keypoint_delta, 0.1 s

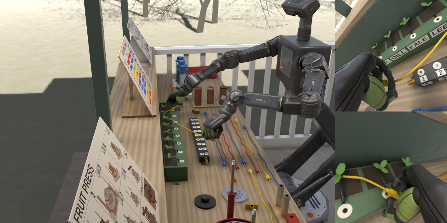R 20 815 1899, -12 99 -12, -73 -1 68, 12, tips 17 28 106, 17 66 108, 7 43 74, -10 40 66, -21 39 60. L 183 762 1421, -1 99 -12, 97 4 25, 0, tips 18 -39 107, 20 -52 108, 6 -45 63, -10 -43 55, -22 -42 51. Base. Camera 886, -1 40 92, 100 2 0

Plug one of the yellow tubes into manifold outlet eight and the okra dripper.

R500505500504500498497500504t501500501i500500500m500500500r500500500l500500500 L499500500501500500501500500t501488493i501511493m500501499r499500500l501500499 B500500500
